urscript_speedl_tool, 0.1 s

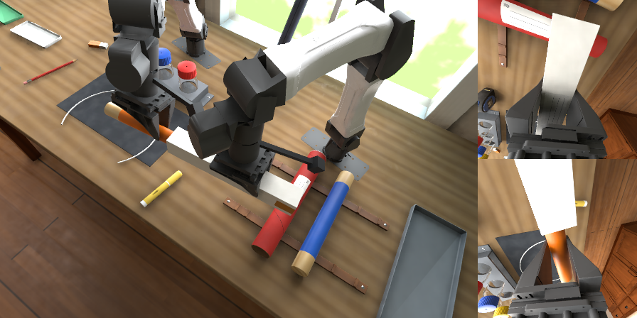R -133 504 396, -13 97 -19, -43 -23 -87, 31. L 85 519 280, 3 100 -2, -45 -1 -89, 44. Camera 646, 7 83 55, 100 -8 0

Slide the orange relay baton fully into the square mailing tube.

speedl(in_tool([0.021, -0.003, -0.005, 0.00, 0.04, 0.02]), a=5) # right
rq_move(67) # right
speedl(in_tool([0.016, 0.001, 0.001, 0.02, 0.11, 0.00]), a=5) # left
rq_move(120) # left
